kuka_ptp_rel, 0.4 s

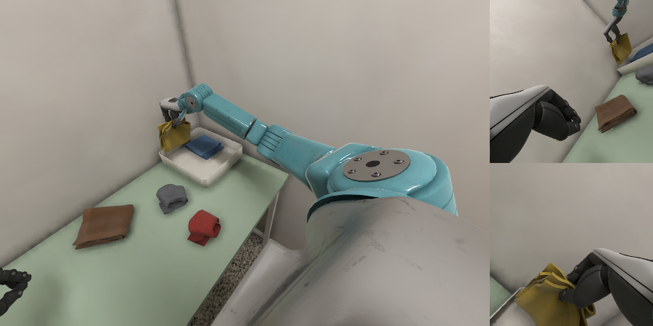R joints 59 37 -29 69 43 -47 5, 720 -363 1004, 40 3 -92, 91 8 40, 4, tips 15 29 125, 21 49 125, 8 49 126. L joints 24 38 -31 128 13 -53 31, 513 139 964, 48 -20 -85, -78 33 -52, 0, tips 14 -41 123, 21 -51 125, 4 -50 125. Torso joints 309. Base. Head -52 44. Camera 119 -65 1368, 44 -57 -69, -79 -62 0

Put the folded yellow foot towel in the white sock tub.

R: PTP_REL {A1 0.80, A2 -0.82, A3 -0.28, A4 -1.90, A5 0.18, A6 0.66, A7 -0.91}
R: GRIP(0.0)
